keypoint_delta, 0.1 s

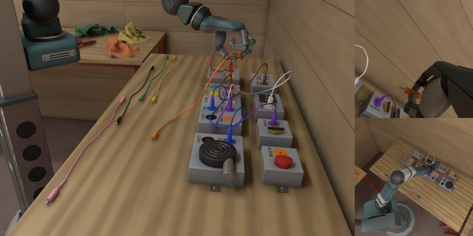R 169 261 842, 36 90 -25, 85 -43 -31, 0, tips 18 37 106, 18 58 107, 7 45 62. Base. Camera 481, 0 46 89, 100 0 0

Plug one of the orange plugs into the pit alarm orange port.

R528501465488486450490487457t501508496i501493497m500500500 B500500500
